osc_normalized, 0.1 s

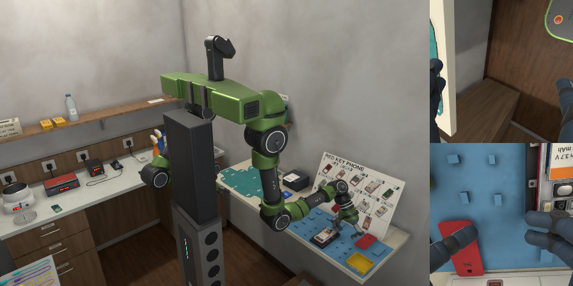R 477 -351 938, 0 -2 -100, -4 100 -2, 48, tips 0 -33 130, 12 32 131, -12 32 130. L 160 232 951, 45 6 -89, -88 -13 -45, 126, tips 0 75 145, 12 -74 147, -12 -74 147. Base. Camera -588 -930 1931, 49 77 -41, 83 -56 -6

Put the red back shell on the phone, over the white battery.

[0.073, -0.068, -0.005, -0.004, 0.003, 0.000, 0.24, 0.000, 0.000, 0.000, 0.000, 0.000, 0.000, 0.000, 0.000, 0.000, 0.000, 0.000, 0.000, 0.000, 0.000, 0.000, -1.00, 0.000, 0.000, 0.000, 0.000, 0.000, 0.000, 0.000, 0.000, 0.000, 0.000, 0.000, 0.000]
